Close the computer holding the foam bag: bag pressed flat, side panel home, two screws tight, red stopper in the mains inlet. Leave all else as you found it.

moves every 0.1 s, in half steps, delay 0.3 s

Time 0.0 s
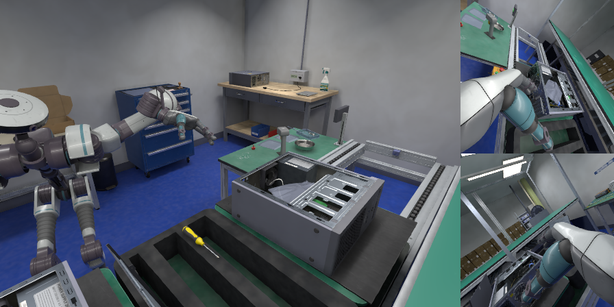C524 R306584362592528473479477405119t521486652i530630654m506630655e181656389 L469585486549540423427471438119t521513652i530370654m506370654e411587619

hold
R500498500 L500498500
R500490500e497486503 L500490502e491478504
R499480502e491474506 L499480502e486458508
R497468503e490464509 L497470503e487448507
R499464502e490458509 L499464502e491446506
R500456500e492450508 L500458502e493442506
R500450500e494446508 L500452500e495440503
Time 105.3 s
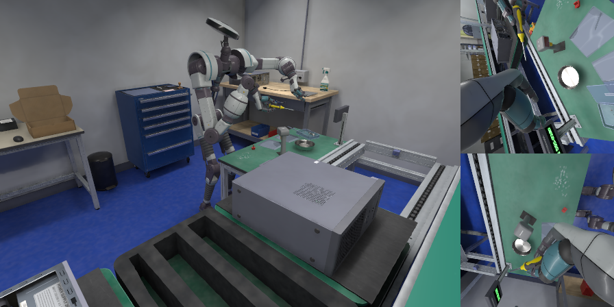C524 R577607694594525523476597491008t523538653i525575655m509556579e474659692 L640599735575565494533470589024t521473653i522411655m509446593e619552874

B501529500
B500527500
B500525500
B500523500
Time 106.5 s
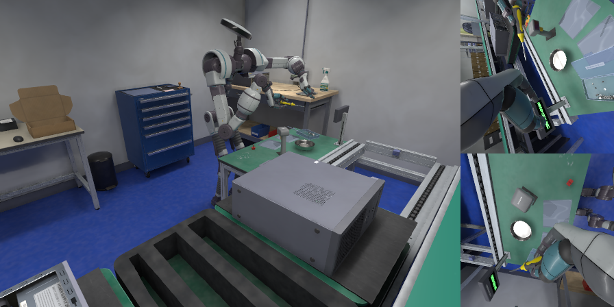C524 R599607716594525523476597491008t523538653i525575655m509556579e495659713 L662599757575565493533470589024t521473653i522411655m509446593e641552895

B500505500
B500503500
hold
hold
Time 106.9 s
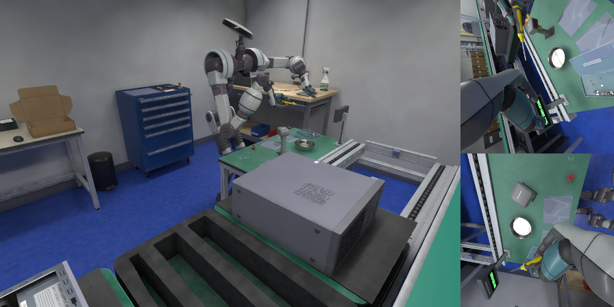C524 R602607719594525523476597491008t523538653i525575655m509556579e497659715 L665599760575565493534470589024t521473653i522411655m509446593e643552897

L500502500
L504516509
L509534520
L520550530
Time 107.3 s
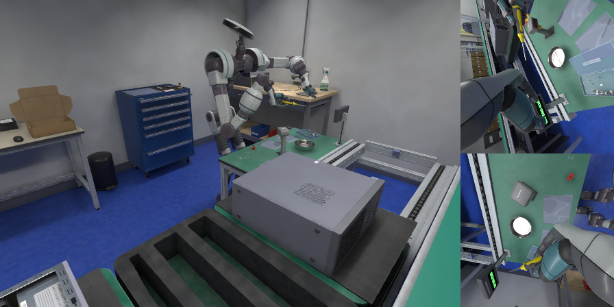C524 R602607719594525523476597491008t523538653i525575655m509556579e497659716 L665599760575565493533470589024t521473653i522411655m509446593e643552897

L527562534
L521568540
L505572544
L494572539
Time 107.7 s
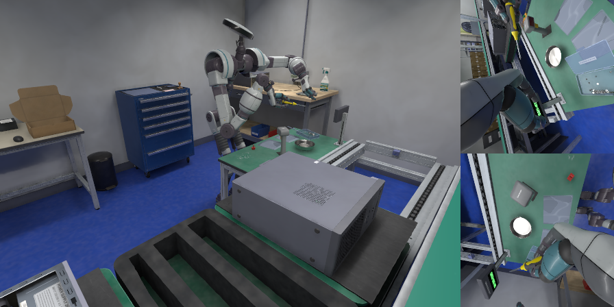C524 R602607719594525523476597491008t523538653i525575655m509556579e497659716 L668607765575565494533470589024t521473653i522411655m509446593e639549902

L487574528500500500500
L486574503
L493568479
L507556469
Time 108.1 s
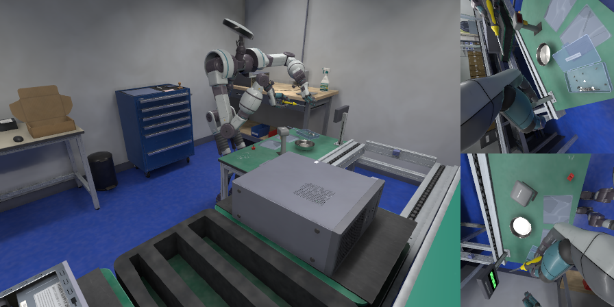C524 R602607719594525523476597491008t523538653i525575655m509556579e497659716 L669622773576565494533470589024t521473653i522411655m509446593e636545906

L518542473
L517528479
L512518484
L506510492
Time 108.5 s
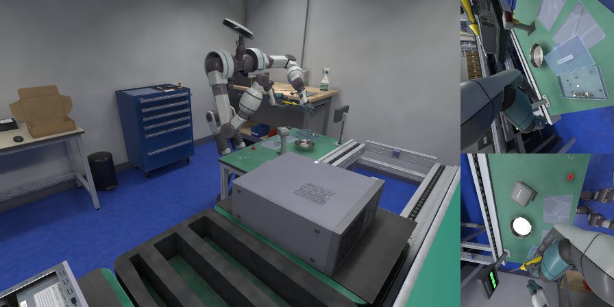C524 R602607719594525523476597491008t523538653i525575655m509556579e498659716 L670636768575565494533470589024t521473653i522411655m509446593e640555901

hold
hold
hold
hold
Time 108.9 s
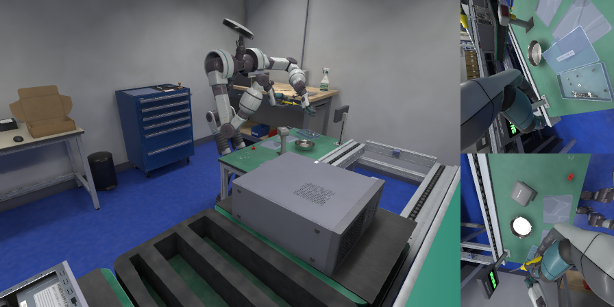C524 R602607719594525523476597491008t523538653i525575655m509556579e498659716 L672639766575565494533470589024t521473653i522411655m509446593e642558899

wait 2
L506516490
L513536480
L523558467
L526570458502500501500e523558453
L527576454
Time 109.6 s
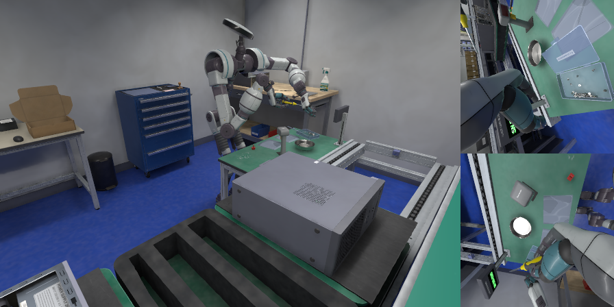C524 R602607719594525523476597491008t523538653i525575655m509556579e497659716 L672641765575565494533470589024t521473653i522411655m509446593e643561897

L528572456
L522566465
L518550473500500500500
L513536478
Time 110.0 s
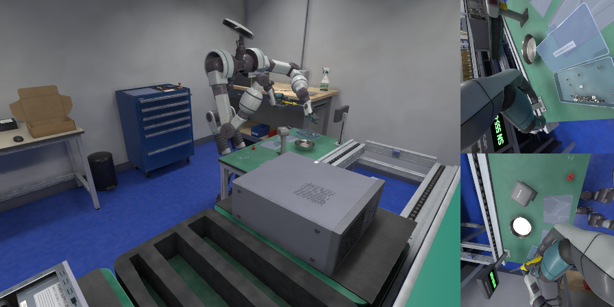C524 R602607719594525523476597491008t523538653i525575655m509556579e497659716 L678656757575566495533469589024t521473653i522411655m509446593e647574886

L509524485
L504514493
hold
L500500500
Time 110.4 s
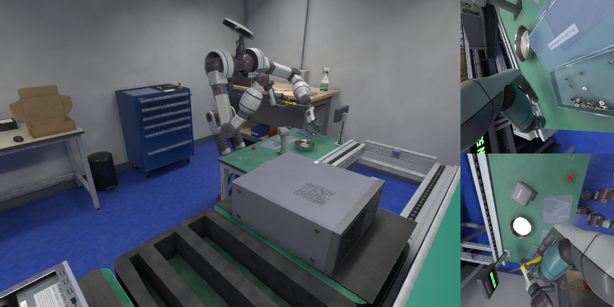C524 R602607719594525523476597491008t523538653i525575655m509556579e497659716 L682666751575566495533469589024t521473653i522411655m509446593e648581881

hold
hold
hold
hold
R515508496494494501500 L502498500498500500500
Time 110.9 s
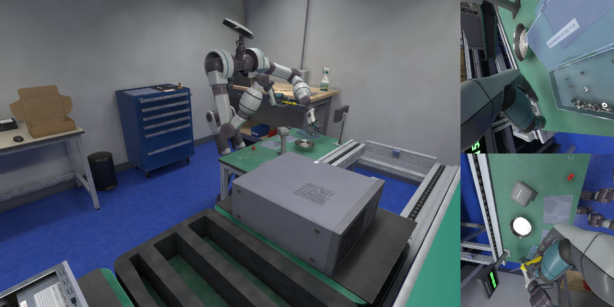C524 R602607719594525523476597491008t523538653i525575655m509556579e497659716 L682667750575566495533469589024t521473653i522411655m509446593e648582881

R531518494486486502500e492484444 L503498497494500500500
R531526498478476504500e479472410 L505498497488498501500
R517532504472468505500e474472414 L505496495485498500500
R514532507469464506500e482474430 L505494495484498500500
R517534510469462506500e491474440 L505496497484498500500
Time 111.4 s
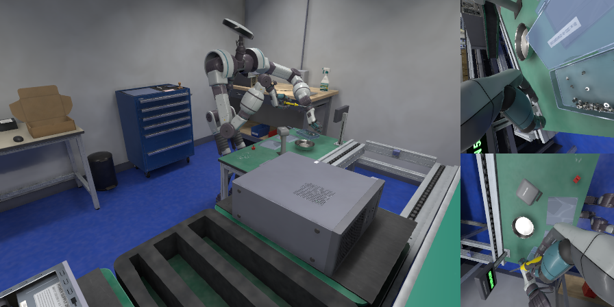C524 R607610719591529529476595480008t523538653i525575655m509556579e496656706 L683666750575566492533474591024t521473653i522411655m509446593e648582882

R523534510469462506500e498472445 L507494496484498500500
R529534507468464504500e505470447 L505496495484498500500
R530534505468464504500t502523492 L507496494483498498500
R530534505469464506500 L505498495485498498500
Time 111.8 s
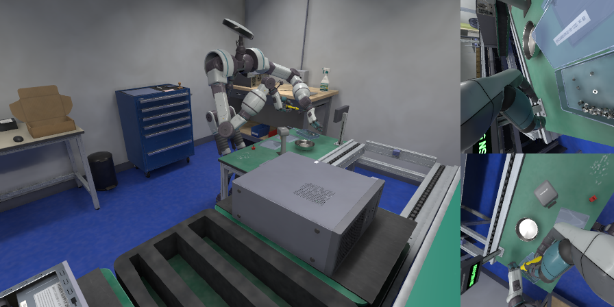C524 R610618722580541544481586453008t523538653i525575655m509556579e494650692 L684665749575565486531484594024t521473653i522411655m509446593e646582884

R529534507467464507500 L505494495484498500500
R531534507466464505500 L505494495484498500500
R531536508468464504500 L507496496484498500500
R532536510470466506500 L505496495484498500500
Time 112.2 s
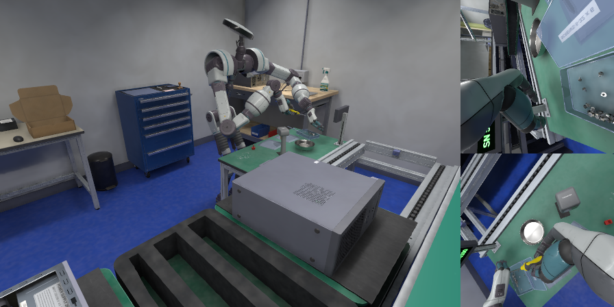C524 R616626723565556552494572431007t522538653i525575655m509556579e497644683 L685664747575563480530495595024t521473653i522411655m509446593e643584887

R537544517474472505500e526476481 L507496494483498498500
R541554524482480501500e526488495 L507496496485498498500e484522510
R545560530489488499500e520504515 L507496496485498500500e482524509
R544562534e520516528 L505496495484498500500e478532510
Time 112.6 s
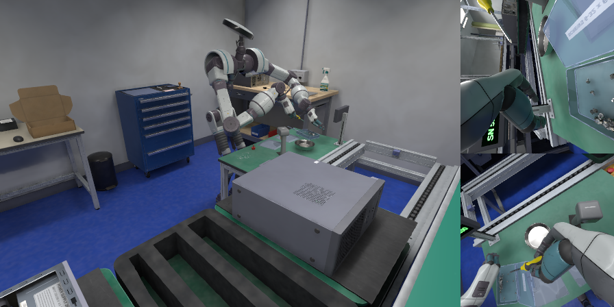C524 R623635726549569553510556417007t522538653i525575655m509556579e503637677 L686663745575560473528507596024t521473653i522411655m509446593e640588889

R544560536e521516534 L505494495483498498500
R542560535e519518534 L505498497483498498500
R537550530500500498500e518514530 L505496495485498500500
R529542524e512512524 L504500499489498499500
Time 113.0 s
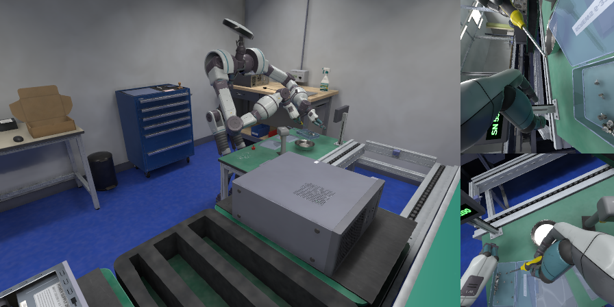C524 R632648732546572552515552416007t522538653i525575655m509556579e507639681 L688662744576557468527517595024t521473653i522411655m509446593e636594891

R520530515e509508518 L503496497493500498500
R513520511t504522493 L502500500496500499500
R508510506
R503502503
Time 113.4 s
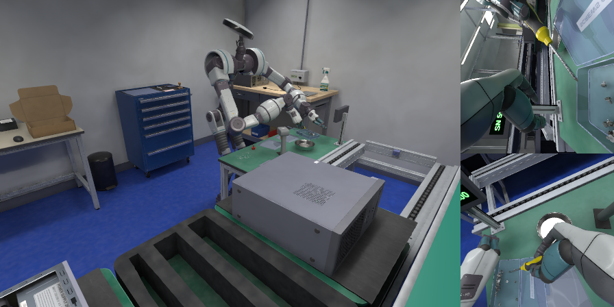C524 R638657737546572552515551415007t522538653i525575655m509556579e511641686 L689661743576554464526525593024t521473653i522411655m509446593e630601892

hold
hold
R500500500
hold
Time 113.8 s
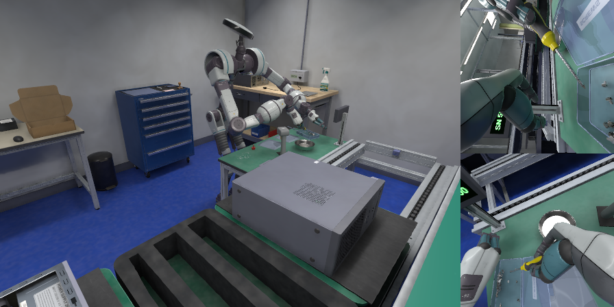C524 R639658738547572552515551415007t522538653i525575655m509556579e511642687 L689661743576553464526526593024t521473653i522411655m509446593e629603892

hold
R500506498
R500514498
R499522496
R499524496
R501522498
R505516503
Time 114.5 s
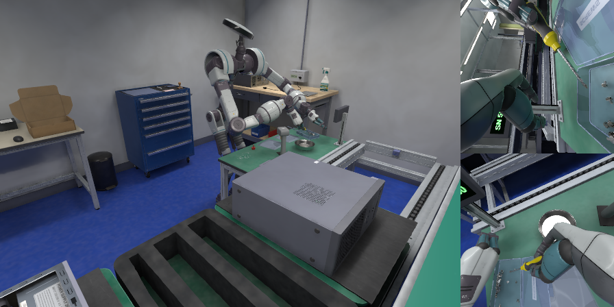C524 R639660738547572552515551416007t522538653i525575655m509556579e510643687 L689661743576553464526526593024t521473653i522411655m509446593e629603892

R505510505
R505506505
hold
hold
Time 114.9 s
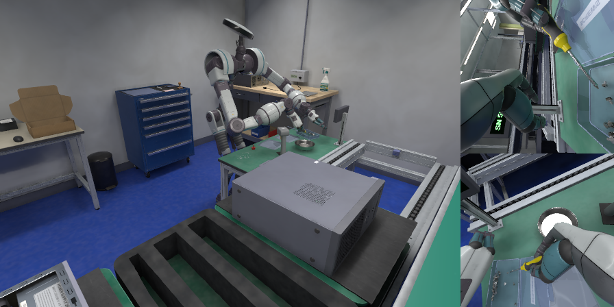C524 R640665738547572552515551416007t522538653i525575655m509556579e509644689 L689661743576553464526526593024t521473653i522411655m509446593e629603892

hold
hold
R500500500
hold
hold
